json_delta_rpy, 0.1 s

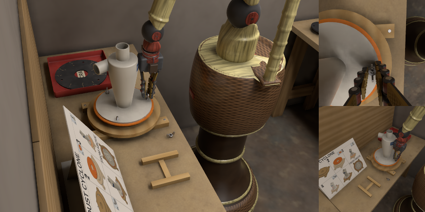R 415 45 109, 6 1 -100, -99 -10 -6, 15. Camera 672 1126 992, -21 -73 -65, -97 24 5

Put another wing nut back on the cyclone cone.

{"arm": {"position": {"x": -0.2, "y": -0.1, "z": -2.3}, "grip": 0.00}}
